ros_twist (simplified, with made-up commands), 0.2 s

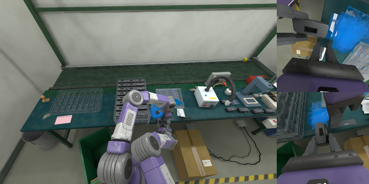R 459 188 33, 54 57 -62, 71 -70 -3, 39. L 538 201 29, 0 0 -100, 68 74 0, 22. Camera 29 52 909, 50 43 -75, 66 -75 0

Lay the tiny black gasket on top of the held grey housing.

right_twist: {linear: {x: 0.006, y: 0.000, z: -0.013}, angular: {x: 0.00, y: 0.00, z: 0.06}}
right_gripper: {position: 0.033}
left_twist: {linear: {x: -0.013, y: 0.009, z: -0.045}, angular: {x: 0.00, y: 0.00, z: 0.11}}
left_gripper: {position: 0.022}
